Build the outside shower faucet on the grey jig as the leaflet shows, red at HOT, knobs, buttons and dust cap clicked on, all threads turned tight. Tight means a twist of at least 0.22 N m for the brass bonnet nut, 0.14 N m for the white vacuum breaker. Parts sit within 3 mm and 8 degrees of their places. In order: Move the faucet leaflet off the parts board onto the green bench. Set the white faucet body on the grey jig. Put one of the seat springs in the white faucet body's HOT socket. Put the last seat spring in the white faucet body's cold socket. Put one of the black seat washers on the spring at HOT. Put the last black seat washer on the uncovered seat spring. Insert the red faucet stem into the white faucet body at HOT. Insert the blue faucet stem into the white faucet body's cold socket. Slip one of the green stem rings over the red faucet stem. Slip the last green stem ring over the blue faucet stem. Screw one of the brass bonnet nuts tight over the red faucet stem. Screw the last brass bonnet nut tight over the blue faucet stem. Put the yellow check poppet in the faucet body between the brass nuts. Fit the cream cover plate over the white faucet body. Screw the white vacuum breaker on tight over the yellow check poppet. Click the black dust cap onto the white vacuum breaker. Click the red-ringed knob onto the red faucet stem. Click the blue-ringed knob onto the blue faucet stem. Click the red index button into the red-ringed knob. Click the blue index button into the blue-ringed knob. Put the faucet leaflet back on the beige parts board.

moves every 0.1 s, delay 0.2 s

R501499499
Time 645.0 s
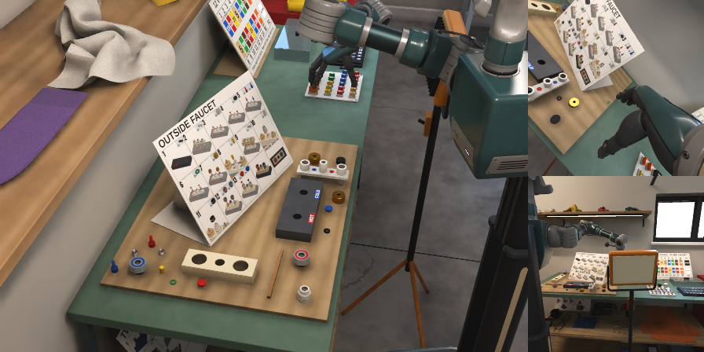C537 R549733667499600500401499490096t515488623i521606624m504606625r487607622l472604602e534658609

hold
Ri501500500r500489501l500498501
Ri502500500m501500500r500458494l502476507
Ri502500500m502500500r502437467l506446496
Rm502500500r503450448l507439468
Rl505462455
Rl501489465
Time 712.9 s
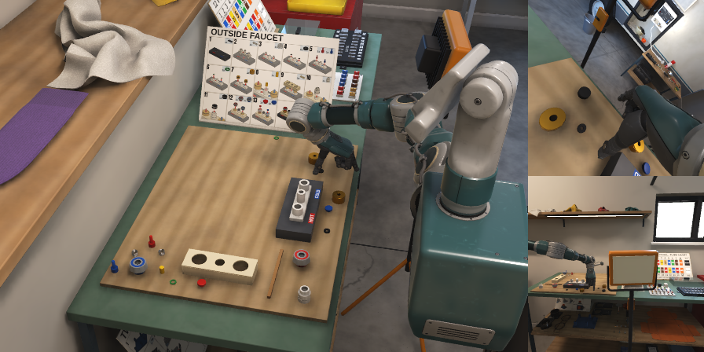C537 R550779620500600500599500511071t515488623i515604624m506544575r490541566l479540559e585702567

hold
hold
hold
hold
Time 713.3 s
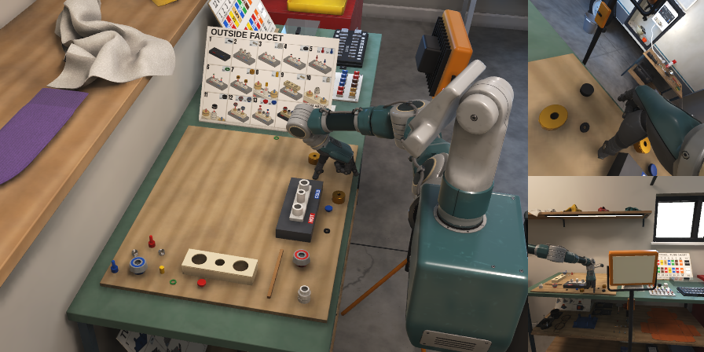C537 R550780620500600500599500511071t515488623i515604624m506544575r490541566l479540559e586704567

R500498498t500501500i500499500
R499490497500497500500t500506501i500494501
R497480496500494500500t500511502i500489501
R487476490500489500500t500514501i500492500
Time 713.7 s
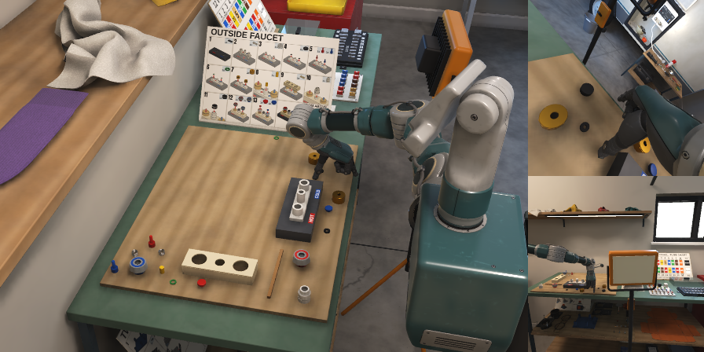C537 R549779620500600500599500512066t515490623i515599626m506544575r490541566l479540559e586704567

R474478483500486500500t500513496
R461485475500482500500t500511492i500493491
R454492471500479500500t501511484i500491486
R451498469500476500500t501510486i501490483
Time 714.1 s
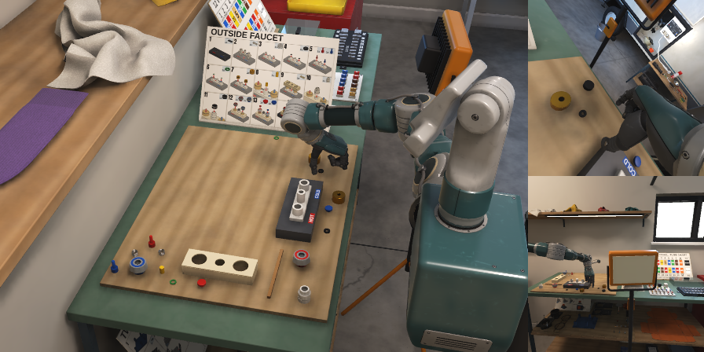C537 R540770614500600500595500530044t515507621i515588625m506544575r490541566l479540559e587701568

R451500469500475500500t501511490i501491489
R452500469500474500500t501511496i501490495
R453500470500473500500t501506499i501491499
R454500471500473500500t500502500i501495500
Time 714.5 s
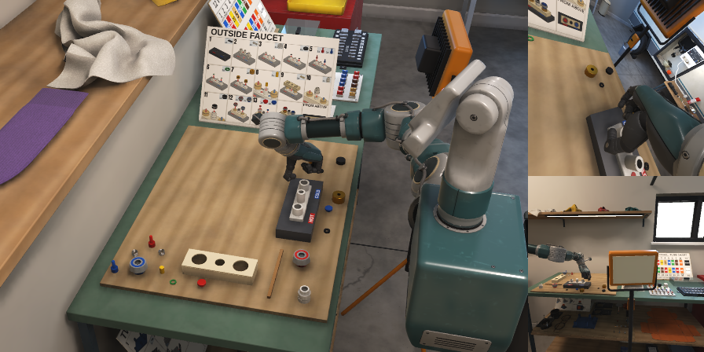C537 R520770602500600500579500561023t517521607i516574608m506544575r490541566l479540559e580706567

R456500472500473500500i501497500
R457499472499473501500i500499500e482507496
R458500472499472500500t500502500i500499500e482505496
R457500473500473500500t500501499i500498499m500500499e481506495
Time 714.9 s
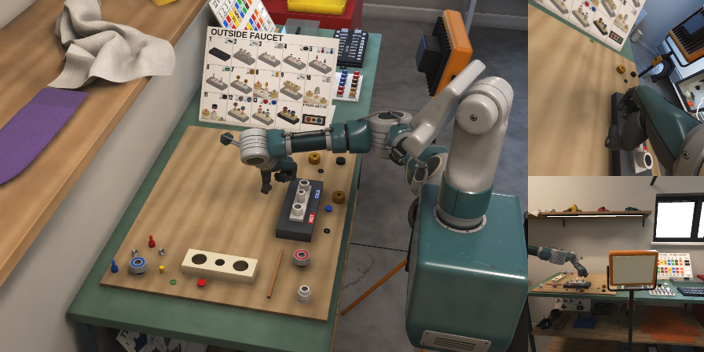C537 R502770591501600500551500586018t517523607i518568608m506544575r490541566l479540559e572711565

R457500473500473501500t501504498i501495498m500500497r500500498l500500499e481506495
R458499473500473501500t500501500i500499500m501500500r500499500l500499501
R459499473500473500500t500504500i500497500m500500499r500500499l500500499
R459500473500473500500t500500501i499503501m500500502r500500501l500500501
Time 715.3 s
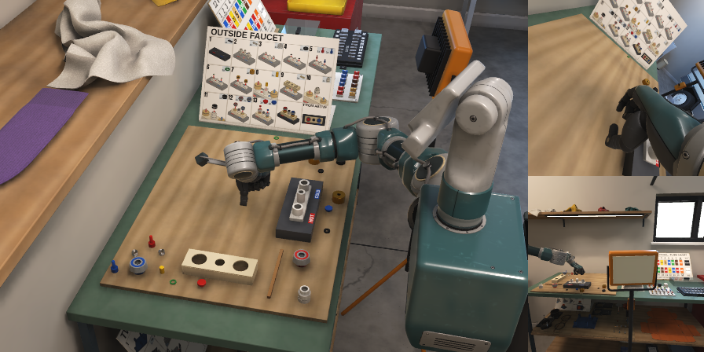C537 R484770580500600500515500599013t517526606i518565606m506544573r490540565l479539559e564713563

R458500474500473501500
R457500473500473501500
R456499472500473501500
R455499471500472500500
